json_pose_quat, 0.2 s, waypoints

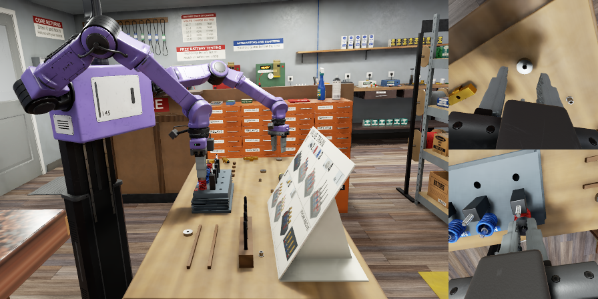R 437 52 140, 0 0 -100, 50 -86 0, 13. L 417 687 70, 0 0 -100, 99 -17 0, 43. Base. Camera 1084 -742 474, -55 80 -25, 83 56 -5
{"right": {"position": [0.437, 0.052, 0.140], "rotation": [0.001, -0.965, -0.261, -0.001], "gripper": 0.013}, "left": {"position": [0.417, 0.687, 0.070], "rotation": [0.001, 0.764, 0.645, 0.001], "gripper": 0.043}, "base": [0.000, 0.000, 0.000]}

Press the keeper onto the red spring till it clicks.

{"right": {"position": [0.437, 0.052, 0.128], "rotation": [0.001, -0.967, -0.254, 0.004]}, "left": {"position": [0.418, 0.688, 0.069], "rotation": [0.000, 0.764, 0.646, -0.002]}}
